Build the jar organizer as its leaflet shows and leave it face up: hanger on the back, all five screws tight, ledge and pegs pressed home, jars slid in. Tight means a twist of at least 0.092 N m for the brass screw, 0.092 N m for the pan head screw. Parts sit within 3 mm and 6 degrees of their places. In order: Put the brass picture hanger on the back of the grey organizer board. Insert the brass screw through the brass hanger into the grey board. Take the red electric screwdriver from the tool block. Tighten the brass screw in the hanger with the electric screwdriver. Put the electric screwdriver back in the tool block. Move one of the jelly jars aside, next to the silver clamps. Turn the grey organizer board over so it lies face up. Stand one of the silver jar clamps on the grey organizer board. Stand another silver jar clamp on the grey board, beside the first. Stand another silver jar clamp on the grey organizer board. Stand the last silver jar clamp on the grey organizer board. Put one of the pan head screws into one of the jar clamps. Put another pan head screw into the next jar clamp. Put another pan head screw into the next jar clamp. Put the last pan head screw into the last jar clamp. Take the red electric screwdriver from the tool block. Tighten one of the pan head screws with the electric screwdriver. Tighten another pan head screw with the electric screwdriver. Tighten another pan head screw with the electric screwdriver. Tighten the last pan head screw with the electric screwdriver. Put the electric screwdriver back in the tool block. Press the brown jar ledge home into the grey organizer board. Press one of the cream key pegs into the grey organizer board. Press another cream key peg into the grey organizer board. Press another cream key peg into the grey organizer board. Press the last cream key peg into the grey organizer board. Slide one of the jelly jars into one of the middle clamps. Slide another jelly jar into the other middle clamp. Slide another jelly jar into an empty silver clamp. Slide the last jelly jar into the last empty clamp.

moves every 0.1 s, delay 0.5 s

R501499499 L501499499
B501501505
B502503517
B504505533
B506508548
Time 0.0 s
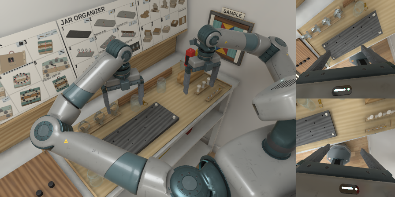C543 R559668447500600500593500538128e638627465 L476665413500600500593500538128e427635355

B508510559
B509511565
B509511568
B508511566
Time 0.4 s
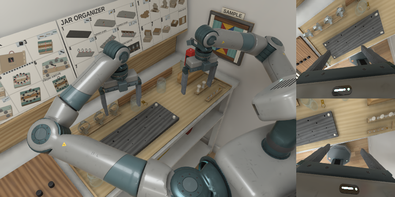C543 R554668446500600500591500541128e634627466 L472665410500600500591500541128e426635351

B507509558
B506508547
B504505534
B502503517
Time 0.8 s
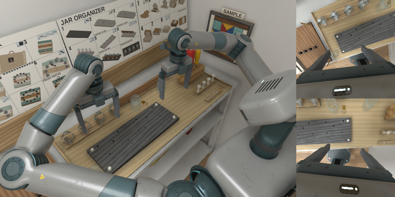C543 R526668439500600500582500557128e604627473 L452666389500600500582500557128e418635325

hold
hold
hold
hold
